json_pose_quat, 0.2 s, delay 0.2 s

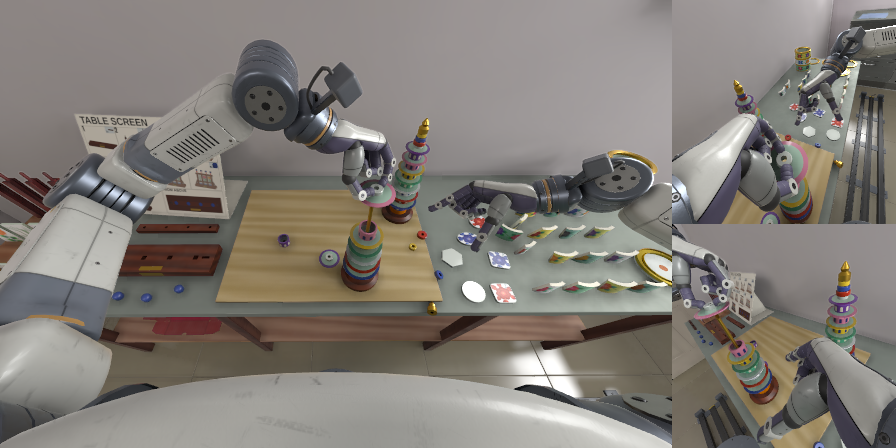R 405 -237 241, -36 66 -66, 88 47 -1, 70, tips 15 -12 123, 16 101 125, 6 43 74, -10 40 66, -21 39 60. L 405 -69 328, -33 -33 -88, -71 71 0, 8, tips 18 -30 107, 18 -62 108, 7 -45 63, -10 -42 56, -22 -42 51. Base. Head 0 52. Camera 125 0 599, 62 0 -79, 0 -100 0
{"right": {"position": [0.405, -0.237, 0.241], "rotation": [0.355, -0.471, -0.781, -0.208], "gripper": 0.070, "thumb": [0.015, -0.012, 0.123], "index": [0.016, 0.101, 0.125], "middle": [0.006, 0.043, 0.074], "ring": [-0.010, 0.040, 0.066], "little": [-0.021, 0.039, 0.060]}, "left": {"position": [0.405, -0.069, 0.328], "rotation": [0.224, 0.371, -0.897, 0.092], "gripper": 0.008, "thumb": [0.018, -0.030, 0.107], "index": [0.018, -0.062, 0.108], "middle": [0.007, -0.045, 0.063], "ring": [-0.010, -0.042, 0.056], "little": [-0.022, -0.042, 0.051]}, "base": [0.000, 0.000, 0.000], "head": [0.002, 0.908]}

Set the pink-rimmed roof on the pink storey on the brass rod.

{"right": {"thumb": [0.015, -0.013, 0.123], "index": [0.016, 0.105, 0.123], "middle": [0.006, 0.044, 0.074], "little": [-0.022, 0.039, 0.060]}, "left": {"position": [0.404, -0.066, 0.300], "gripper": 0.000, "thumb": [0.019, -0.037, 0.103], "index": [0.019, -0.054, 0.104], "ring": [-0.011, -0.042, 0.056], "little": [-0.021, -0.041, 0.051]}}
